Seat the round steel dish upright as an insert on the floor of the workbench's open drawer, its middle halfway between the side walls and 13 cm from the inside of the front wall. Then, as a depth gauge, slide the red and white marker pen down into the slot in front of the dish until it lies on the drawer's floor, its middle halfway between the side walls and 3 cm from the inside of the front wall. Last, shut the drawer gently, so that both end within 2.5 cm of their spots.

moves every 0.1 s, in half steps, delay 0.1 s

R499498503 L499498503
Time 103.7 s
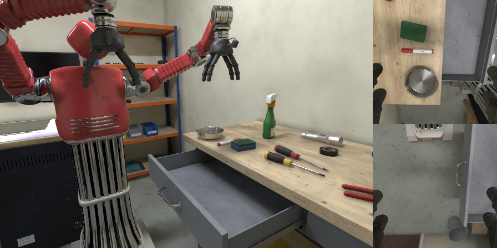C513 R448503403500600500588500548126t518426647i518574647m482574647r482426647e368459396 L540503463500600500412500452126t518574647i518426647m482426647r482574647e519472537

Lt500502499i500498499m500498499r500502499
Lt500510495i500490495m500490495r500510495
L498496501t500519488i500480489m500480489r500520489
Lt500523483i500476484m500476484r500524484
Lt500518485i500481486m500481486r500519486
Lt500509491
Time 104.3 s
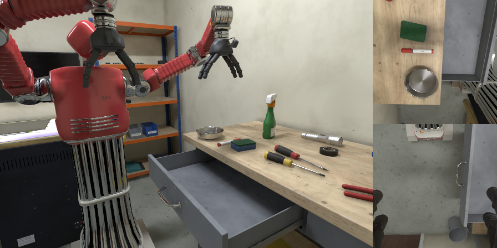C513 R448503403500600500588500548126t518426647i518574647m482574647r482426647e368459396 L540503463500600500412500452126t518598630i518403633m482403633r482597633e519472537

Lt500503497
hold
hold
L499508509500494500500
L498524522497486499500e511540524
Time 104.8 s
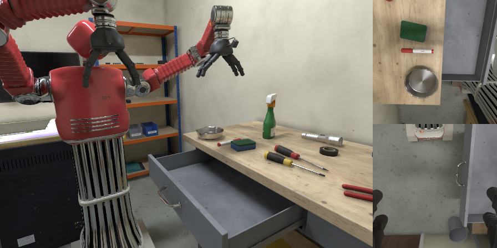C513 R448503403500600500588500548126t518426647i518574647m482574647r482426647e368459396 L540503463500600500413500451126t518601627i518400630m482400630r482600630e519472537

L495536532497476497500e517560532
L496540534497468497500e515568535
L495538532497464497500e510562532
L495538532497462497500e508564531
L496536534497462497500
